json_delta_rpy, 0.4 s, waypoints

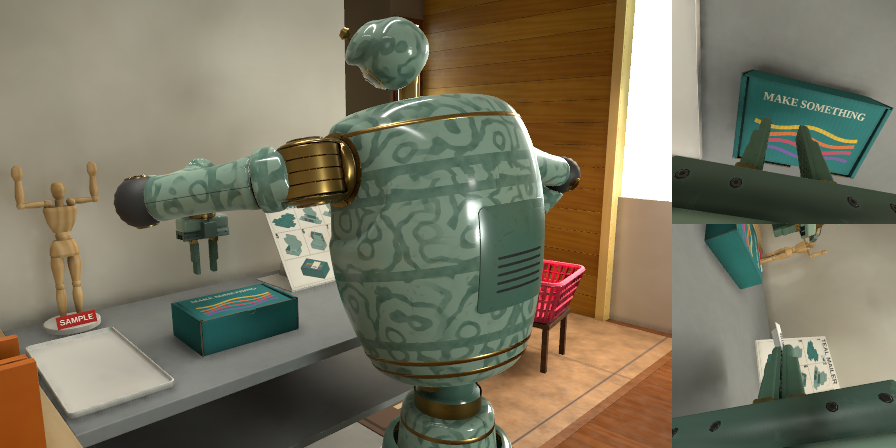R 389 -253 859, 74 68 -3, 4 0 100, 0. L 543 220 882, 0 -1 -100, -2 -100 1, 30. Base. Camera -623 766 1209, 77 -62 -18, -63 -78 -2

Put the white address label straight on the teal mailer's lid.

{"right": {"position": {"x": 23.5, "y": 146.2, "z": 2.3}, "rotation": {"roll": -0.3, "pitch": 0.6, "yaw": -7.9}}, "left": {"position": {"x": -0.1, "y": -0.2, "z": 0.1}}}
